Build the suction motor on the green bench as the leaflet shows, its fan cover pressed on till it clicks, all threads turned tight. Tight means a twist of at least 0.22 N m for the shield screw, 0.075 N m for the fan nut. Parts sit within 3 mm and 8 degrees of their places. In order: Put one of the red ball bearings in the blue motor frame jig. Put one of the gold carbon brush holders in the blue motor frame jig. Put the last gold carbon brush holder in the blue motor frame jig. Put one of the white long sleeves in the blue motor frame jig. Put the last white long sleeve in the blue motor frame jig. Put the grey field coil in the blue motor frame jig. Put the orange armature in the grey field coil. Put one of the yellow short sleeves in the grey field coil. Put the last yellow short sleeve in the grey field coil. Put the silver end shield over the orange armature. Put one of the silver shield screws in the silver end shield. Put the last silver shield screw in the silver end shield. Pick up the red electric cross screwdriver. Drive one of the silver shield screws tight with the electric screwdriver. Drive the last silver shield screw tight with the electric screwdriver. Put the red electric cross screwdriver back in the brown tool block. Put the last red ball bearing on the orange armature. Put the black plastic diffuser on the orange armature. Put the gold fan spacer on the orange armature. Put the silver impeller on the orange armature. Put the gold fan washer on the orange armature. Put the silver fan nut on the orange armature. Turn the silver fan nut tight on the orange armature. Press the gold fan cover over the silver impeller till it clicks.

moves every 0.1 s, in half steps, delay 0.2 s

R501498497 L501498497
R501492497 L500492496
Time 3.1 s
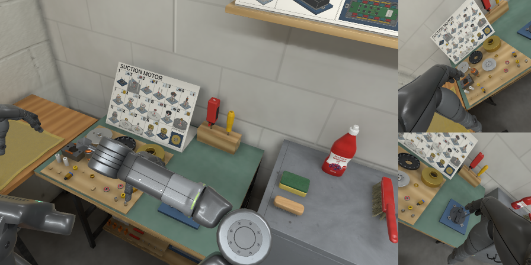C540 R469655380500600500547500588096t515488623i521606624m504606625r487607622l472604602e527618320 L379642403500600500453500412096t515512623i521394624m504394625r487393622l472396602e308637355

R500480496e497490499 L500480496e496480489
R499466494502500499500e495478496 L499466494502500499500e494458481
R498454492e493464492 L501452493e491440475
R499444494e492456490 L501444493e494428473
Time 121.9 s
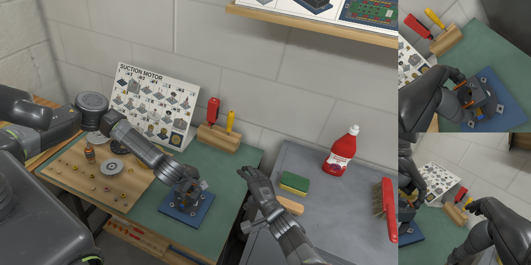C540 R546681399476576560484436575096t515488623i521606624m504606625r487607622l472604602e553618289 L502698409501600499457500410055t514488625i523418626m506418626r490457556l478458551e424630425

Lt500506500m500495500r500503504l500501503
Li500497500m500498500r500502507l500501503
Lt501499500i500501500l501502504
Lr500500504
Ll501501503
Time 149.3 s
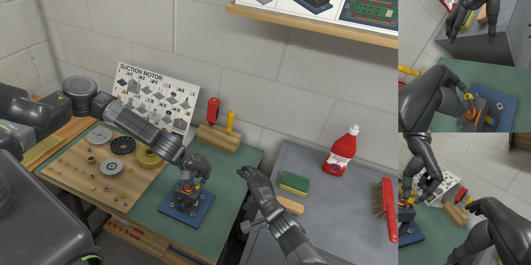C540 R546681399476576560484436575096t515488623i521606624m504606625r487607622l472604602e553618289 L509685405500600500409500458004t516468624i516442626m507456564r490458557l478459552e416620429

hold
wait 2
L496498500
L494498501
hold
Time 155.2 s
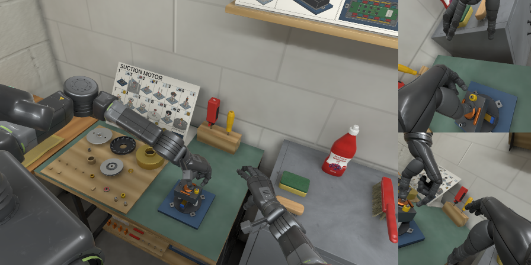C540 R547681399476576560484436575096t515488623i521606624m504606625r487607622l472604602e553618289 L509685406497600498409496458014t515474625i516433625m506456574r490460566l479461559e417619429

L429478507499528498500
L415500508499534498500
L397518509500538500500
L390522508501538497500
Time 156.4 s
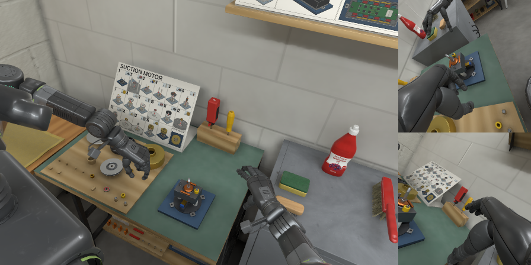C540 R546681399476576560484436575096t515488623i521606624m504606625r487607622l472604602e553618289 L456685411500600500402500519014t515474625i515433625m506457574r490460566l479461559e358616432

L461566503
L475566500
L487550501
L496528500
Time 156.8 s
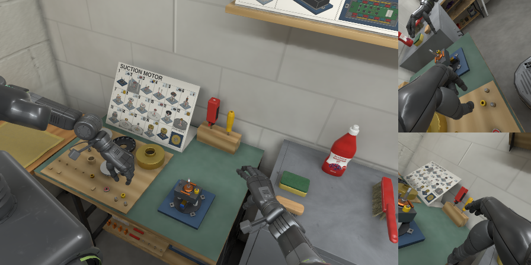C540 R546681399476576560484436575096t515488623i521606624m504606625r487607622l472604602e553618289 L443695412500600500406500535014t515474625i515433625m506457574r490460566l479461559e348621428

hold
hold
hold
L499498498
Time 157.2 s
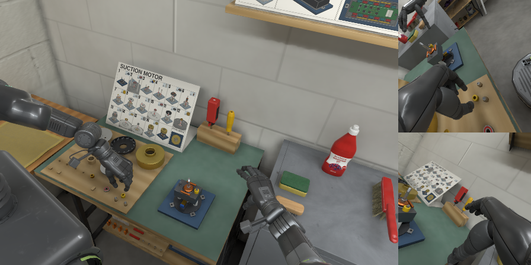C540 R546681399476576560484436575096t515488623i521606624m504606625r487607622l472604602e553618289 L441702412500600500406500535014t515474625i515433625m506457574r490460566l479461559e349624428

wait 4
L502498499
hold
hold
hold
L500508496
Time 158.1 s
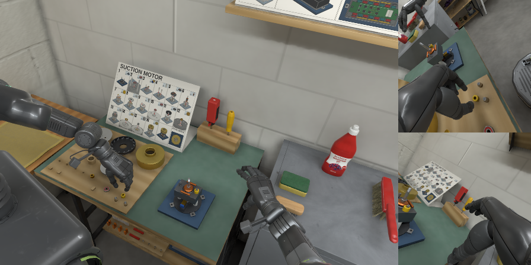C540 R546681399476576560484436575096t515488623i521606624m504606625r487607622l472604602e553618289 L442702412500600500406500534014t515474625i515433625m506457574r490460566l479461559e349624428

L502520495
L502536495e517510506
L501542497e520510507
L499536498
L499526498
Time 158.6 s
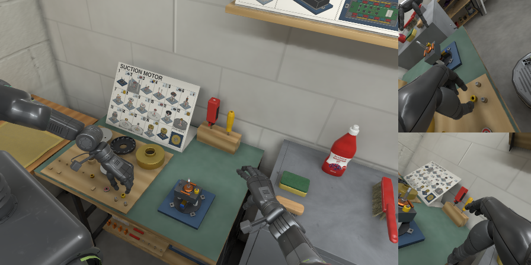C540 R546681399476576560484436575096t515488623i521606624m504606625r487607622l472604602e553618289 L442706411500600500406500535014t515474625i515433625m506457574r490460566l479461559e351625429

L499514498
hold
hold
hold
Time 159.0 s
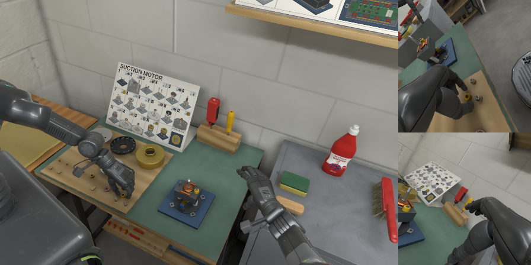C540 R546681399476576560484436575096t515488623i521606624m504606625r487607622l472604602e553618289 L442713411500600500406500534014t515474625i515433625m506457574r490460566l479461559e353627430

hold
Lt500494500i500504500
L498498501
Li501505500
Lt500495500i501505500
Lt500495500
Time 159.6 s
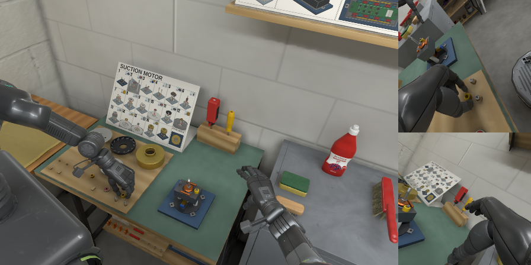C540 R546681399476576560484436575096t515488623i521606624m504606625r487607622l472604602e553618289 L442713411500600500406500535008t515469625i515436625m506457574r490460566l479461559e353627430

Lt500495500i500505500
Lt500497499i500503499
Lt501494497i501507497m500500498r500500498l500500499
Lt501489496i502511496m500500497r500500497l500500497
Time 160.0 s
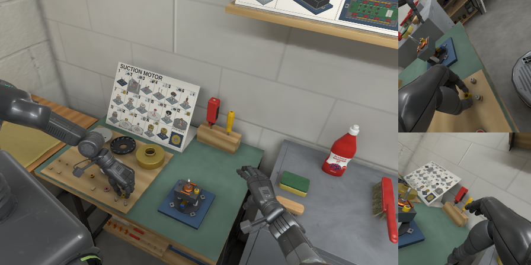C540 R546681399476576560484436575096t515488623i521606624m504606625r487607622l472604602e553618289 L442712412500600500406500534004t515466625i516439626m506457574r490460566l479461559e353627430

Lm500500497l501500497
Lm500500497r500500497
Lm500500497r500500497l501499498
Lm500500497l500500498
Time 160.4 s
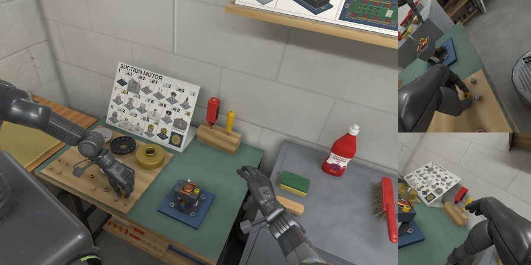C540 R546681399476576560484436575096t515488623i521606624m504606625r487607622l472604602e553618289 L442713412500600500406500534002t515465624i516440625m506456571r490460563l479461557e353627430

Lm500500497r500500497l500500498
Lm500500497l500500498
Lm500500497r500499497l500499498
hold
Lm500500497r500499498l500499498
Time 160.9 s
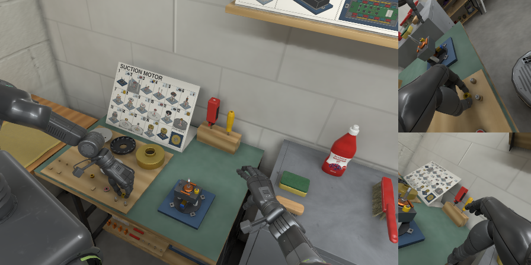C540 R546681399476576560484436575096t515488623i521606624m504606625r487607622l472604602e553618289 L442713412500600500406500534002t515465624i516440625m506456567r490460560l479460554e353627430

hold
Lm500499498r499499498
L499486498
L502472499
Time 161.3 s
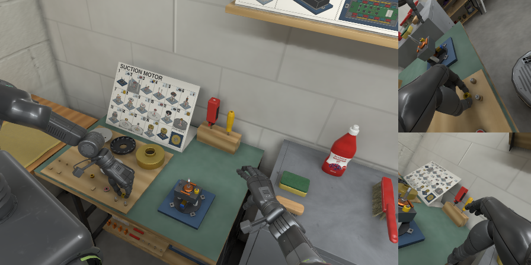C540 R546681399476576560484436575096t515488623i521606624m504606625r487607622l472604602e553618289 L442713412500600500406500534002t515465624i516440625m507456563r491459557l479459552e353627430

L511460499500496500500t502490497r500498499l500499499
L524456498500488500500
L547454499500478500500
L569456501500470500500t501491497i500508497
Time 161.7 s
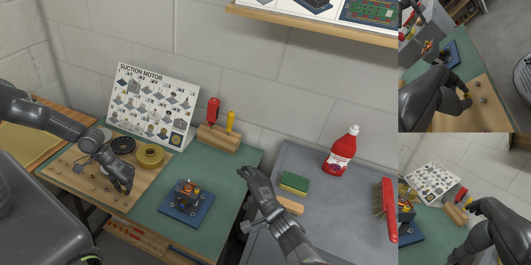C540 R546681399476576560484436575096t515488623i521606624m504606625r487607622l472604602e553618289 L444707412500600500405500533003t515465624i516440625m507455563r490457556l478458551e352625430

L584456499500464500500t501495499i500504499r500500501l500500501
L589456499500462500500m500500502r500501502
L591452500500460500500t501496499i501504499m500500503l501501502
L590452501500460500500t501495498i501506498r500501502e586498514
